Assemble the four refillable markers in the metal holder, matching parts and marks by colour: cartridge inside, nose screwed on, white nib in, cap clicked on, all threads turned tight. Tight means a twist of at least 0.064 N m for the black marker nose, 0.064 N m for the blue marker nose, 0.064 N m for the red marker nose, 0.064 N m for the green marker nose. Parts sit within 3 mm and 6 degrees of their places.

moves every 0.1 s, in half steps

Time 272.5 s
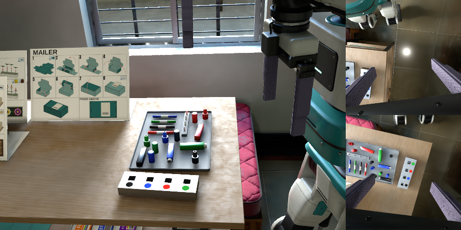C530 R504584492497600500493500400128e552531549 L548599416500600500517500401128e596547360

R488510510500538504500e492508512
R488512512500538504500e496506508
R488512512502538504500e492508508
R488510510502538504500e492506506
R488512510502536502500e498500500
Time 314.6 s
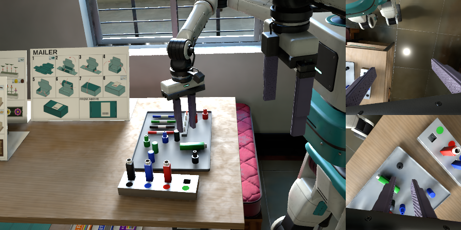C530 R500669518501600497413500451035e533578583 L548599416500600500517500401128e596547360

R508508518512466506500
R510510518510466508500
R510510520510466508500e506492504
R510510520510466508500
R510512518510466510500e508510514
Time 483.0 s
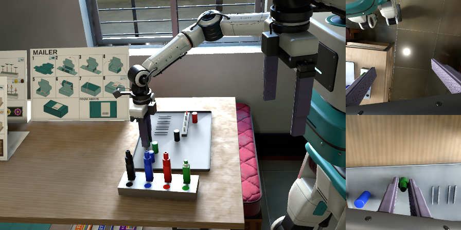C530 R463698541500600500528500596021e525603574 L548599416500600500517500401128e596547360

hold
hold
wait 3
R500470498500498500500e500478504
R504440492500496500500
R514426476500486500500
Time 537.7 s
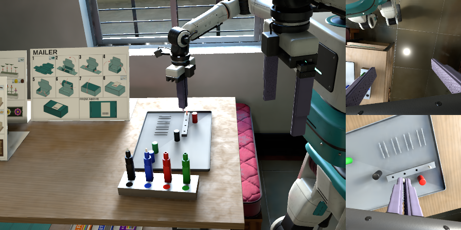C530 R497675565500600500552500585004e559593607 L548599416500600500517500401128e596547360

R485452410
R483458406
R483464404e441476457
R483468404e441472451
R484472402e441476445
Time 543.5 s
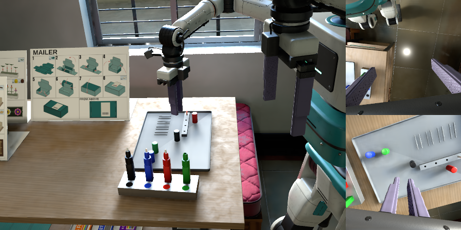C530 R492666541500600500552500586018e543587596 L548599416500600500517500401128e596547360

R518522604
R516524604
R516528602
R514532598
R515536594
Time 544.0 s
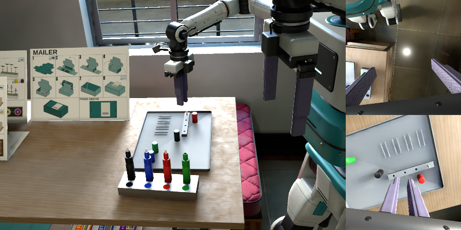C530 R497673570501600500552500586018e560593607 L548599416500600500517500401128e596547360

R515540582
R511542568
R507544552
R505546534
R502536518
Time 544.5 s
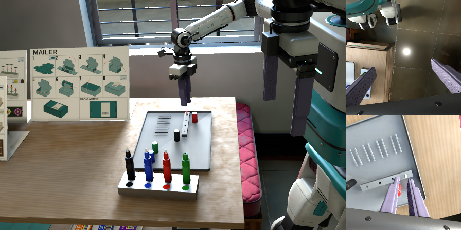C530 R500685587501600500552500585018e567596610 L548599416500600500517500401128e596547360

R500516508
hold
hold
R502512498500500502500
R502526498
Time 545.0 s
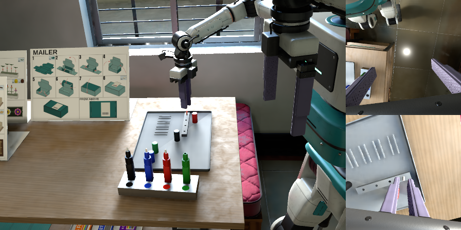C530 R500688588500600500552500586018e567596610 L548599416500600500517500401128e596547360

R502530500
R500524500
R500518500
R500512500e494494498 Le502500500
R500508500
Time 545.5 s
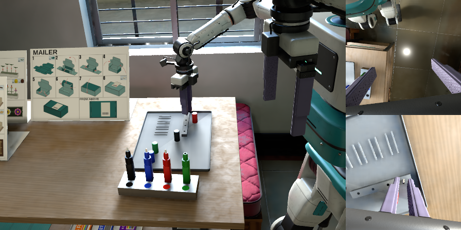C530 R500694588500600500552500586018e565597610 L548599416500600500517500401128e596547360

hold
hold
R500500500500500500481
hold
hold
hold
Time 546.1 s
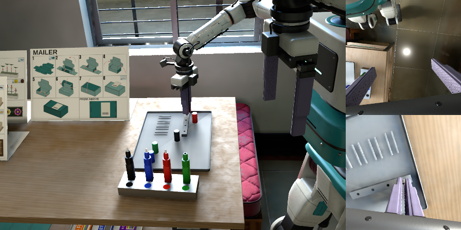C530 R500695588500600500552500585005e565596610 L548599416500600500517500401128e596547360

hold
hold
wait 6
R500470498
R500440490
R500428470
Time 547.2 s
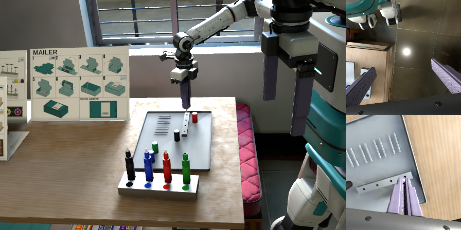C530 R500686586500600500552500585004e567596610 L548599416500600500517500401128e596547360

R501430448
R499438428
R497446414
R497454408
R497460406
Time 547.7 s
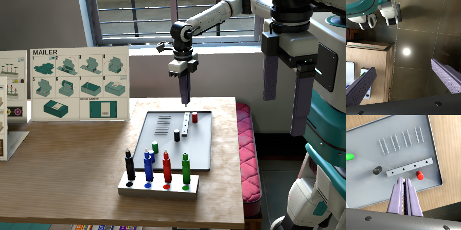C530 R500671564500600501552500585004e561593608 L548599416500600500517500401128e596547360

R498466402e446476471
R498470402e443472465
R498472402e441472459
R498476400
R498478400
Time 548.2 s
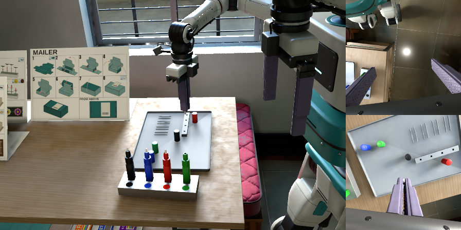C530 R499663537500600501552499585004e545586598 L548599416500600500517500401128e596547360

R498480400
R498480398
R498484398e445476429
R498486398
R496488400
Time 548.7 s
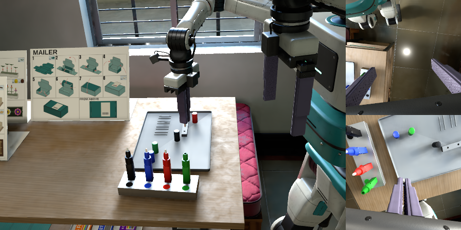C530 R499658509500600501552499585004e530580579 L548599416500600500517500401128e596547360

R497492404
R497494408
R497496418
R497500428
R499508440
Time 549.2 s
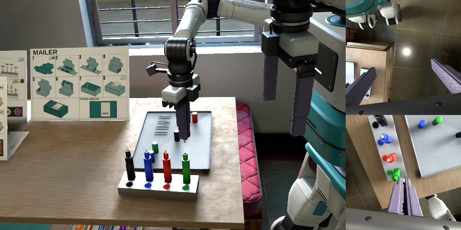C530 R498657486500600500552499585004e521579558 L548599416500600500517500401128e596547360

R499514452
R498510474
R500502492
hold
hold
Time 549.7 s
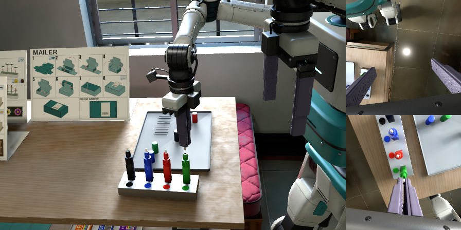C530 R498659481500600500552500585004e519580552 L548599416500600500517500401128e596547360

hold
hold
R500504500
R498508500
R498512500
R500512502
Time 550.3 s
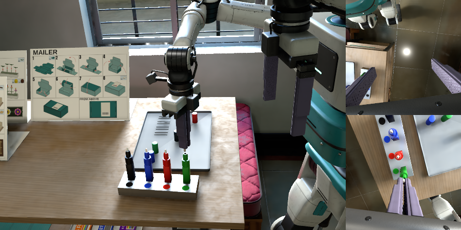C530 R498661481500600500552500585004e519581552 L548599416500600500517500401128e596547360

R500510500
R500510500
R500510500
R500510500e500498496
R500510500
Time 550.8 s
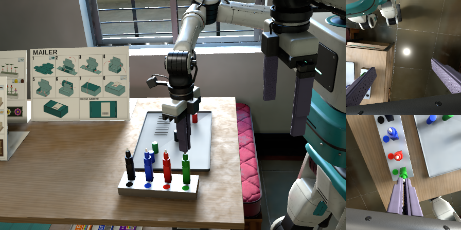C530 R498664481500600500552500585004e518582552 L548600416500600500517500401128e596547360

R500510500
R500510500
R500510500
R500510500
R500510500
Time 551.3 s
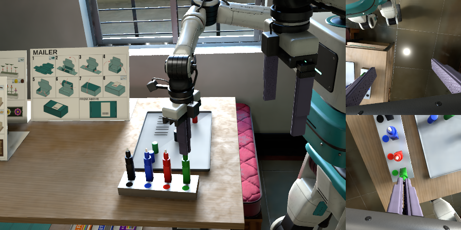C530 R498666481500600500552500585004e518583552 L548599416500600500517500401128e596547360

R500508500
hold
hold
R500500500
hold
hold
hold
R500500500500500500514
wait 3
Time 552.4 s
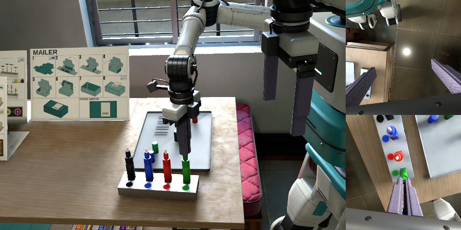C530 R498666481500600500552500585008e518583551 L548599416500600500517500401128e596547360

hold
hold
R500498502
R498484518500494500500
R495470538500488500517
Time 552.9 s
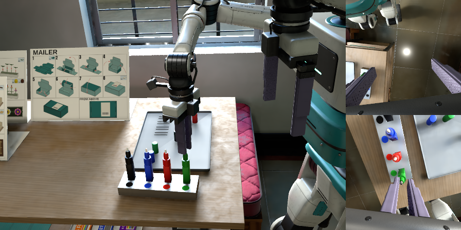C530 R498664484500600500549500587029e519582553 L548599416500600500517500401128e596547360

R491476564500480500500
R491492586500472498500
R488504600500466498500
R488512604500464500500
R488518606502466500500
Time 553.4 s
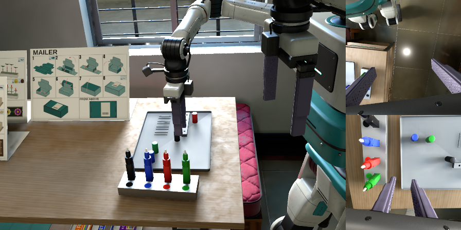C530 R495664509500600500522500598035e526583573 L548599416500600500517500401128e596547360

R488522604502466500500
R490526602500464500500e543510563
R488530602500466500500e545512559
R489536596502468500500
R491542586502470500500
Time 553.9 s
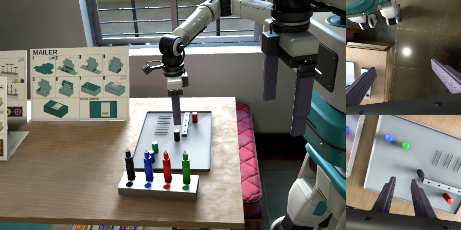C530 R491672536500600500490500600035e538588591 L548599416500600500517500401128e596547360

R491544572500476500500
R495548558500482500500
R495550540502486500500
R498548522502492500500
R498530510
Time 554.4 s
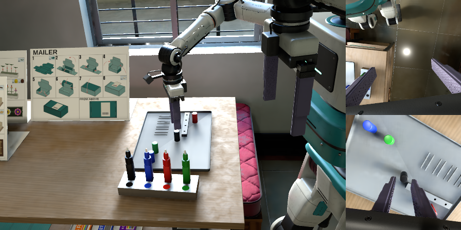C530 R490685548501600501477500597035e542594596 L548599416500600500517500401128e596547360

hold
hold
hold
R500518500498498500500
R500538500
R500542500
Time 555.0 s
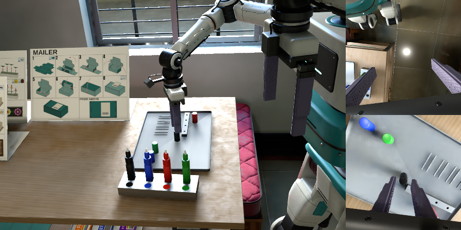C530 R490689548501600500476500597035e542596595 L548599416500600500517500401128e596547360

R500538500500500502500
R500528500
R500518500
R500510500
hold
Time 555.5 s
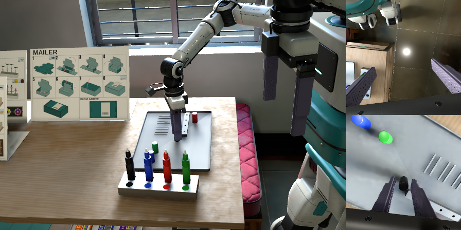C530 R490696548500600500476500597035e541598594 L548599416500600500517500401128e596547360

hold
R500500500500500500465
hold
hold
hold
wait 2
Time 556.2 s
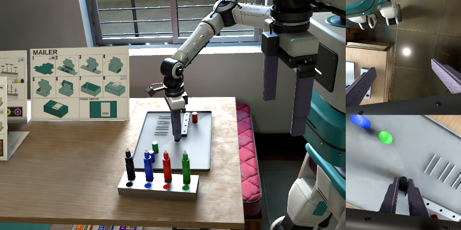C530 R490696548500600500476500597019e541598594 L548599416500600500517500401128e596547360

hold
hold
R498468498e502482504
R496436494
R490420482500498500500
R481420466500496498500
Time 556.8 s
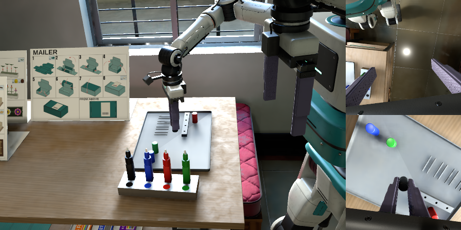C530 R488683545499600499475500597019e542594595 L548599416500600500517500401128e596547360

R469424448502492498500
R461432435502492500500
R457440427500492500500
R455446423500490500500e451474433
R453454419500490500500e453478427
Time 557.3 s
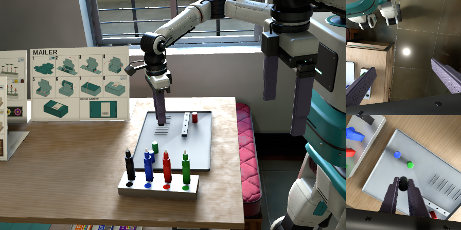C530 R477665526500600500467500594019e530587581 L548599416500600500517500401128e596547360

R451460417500490502500e455484421
R449466415500490502500e459488415
R447470415500490502500e463494409
R451476417500490500500e468494401
R453482421500490502500e474498402
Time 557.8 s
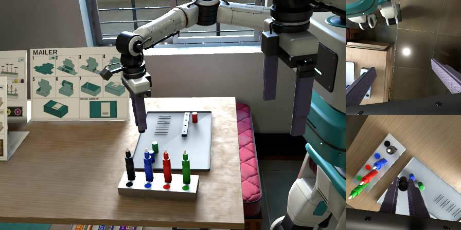C530 R464657503501600501458500591019e519584556 L548599416500600500517500401128e596547360

R457488427500490502500
R461496437500492502500
R467506449500494502500
R475512460500496502500
R484510478
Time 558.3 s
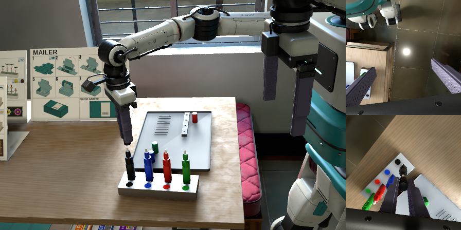C530 R455657488501600501452500588019e516587532 L548599416500600500517500401128e596547360

R494504494
R498500502498500502500
hold
hold
R500508500
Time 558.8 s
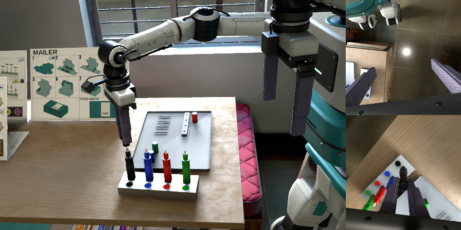C530 R455658488500600500452500588019e516588532 L548599416500600500517500401128e596547360

R500516500502500498500
R500524500
R500530500
R500532502
R500530502
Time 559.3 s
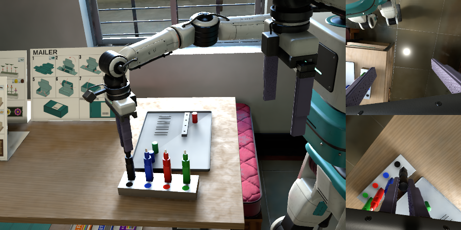C530 R455665488501600501452500588019e516591530 L548599416500600500517500401128e596547360

R500526500
R500522500
R500516500
R502516500
R500518500500500500500
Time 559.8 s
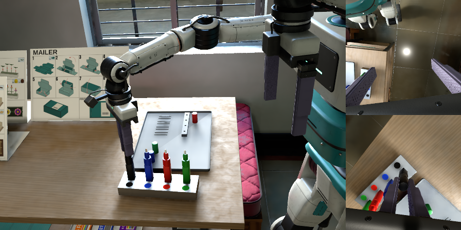C530 R455668488500600500452500588019e516594530 L548599416500600500517500401128e596547360

hold
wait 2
R500508502
R500500502500500500514
hold
R500500500
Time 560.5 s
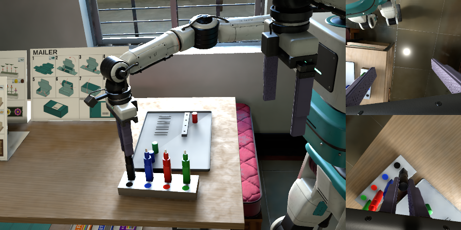C530 R455668488500600500452500588019e516593531 L548599416500600500517500401128e596547360

hold
hold
hold
hold
hold
R500494500
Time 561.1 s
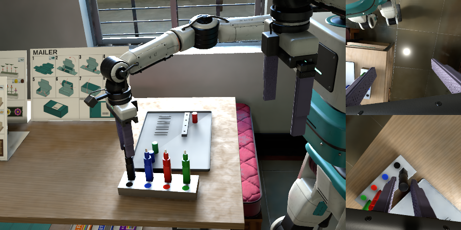C530 R455668488500600500452500588033e516593531 L548599416500600500517500401128e596547360

R502466502
R504442512
R517448542
R533474571
R541510587
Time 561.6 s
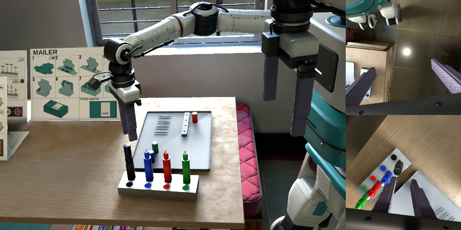C530 R459658497499600500452499588033e517586544 L548599416500600500517500401128e596547360

R543542587
R537562577
R529572562
R519574544
R514570528
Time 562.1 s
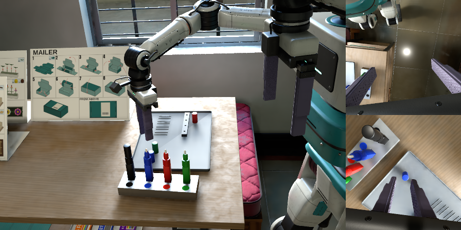C530 R467674515500600500452500588033e521592566 L548599416500600500517500401128e596547360

R508564516
R504554508
R500530502
R500510500
hold
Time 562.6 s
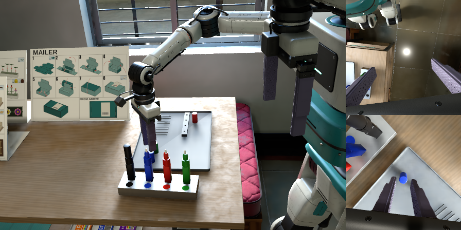C530 R468685518500600500452500588033e521597566 L548599416500600500517500401128e596547360

hold
R500518500
R500536502500498500500
R500542502e494514488
R500538500
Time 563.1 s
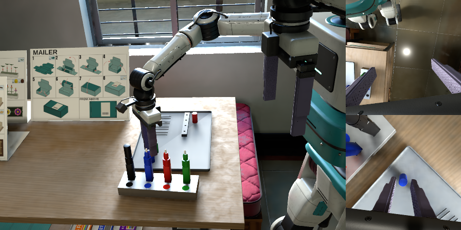C530 R468692518500600501452500587033e521599565 L548599416500600500517500401128e596547360

R500528498
R502520500
hold
hold
hold
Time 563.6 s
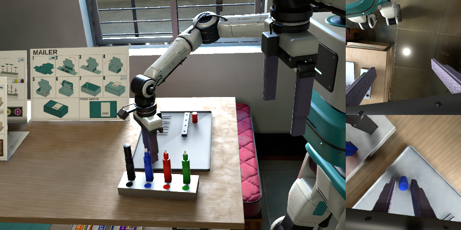C530 R469696518500600500452500587033e521601564 L548599416500600500517500401128e596547360

R498500500500500500466
hold
hold
hold
hold
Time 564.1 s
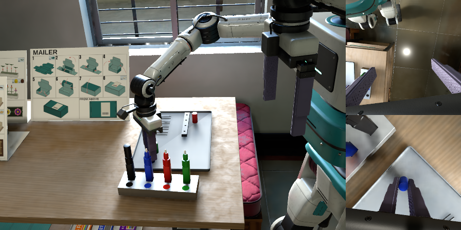C530 R468696518500600500451500587020e521601564 L548599416500600500517500401128e596547360

hold
hold
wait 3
R500472500
R500444498
R500426492
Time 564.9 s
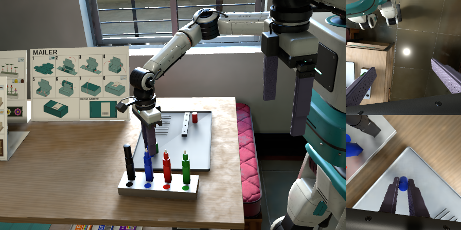C530 R468688517500600500452500587020e521598565 L548599416500600500517500401128e596547360

R502420482
R500416470
R501418458
R501424446
R501430440
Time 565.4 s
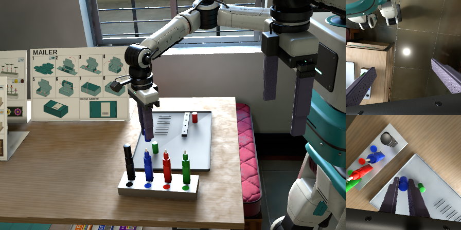C530 R469666507500600500451500587020e520589562 L548599416500600500517500401128e596547360

R501442436
R501452434
R501466436500502500500
R501478442
R501494452
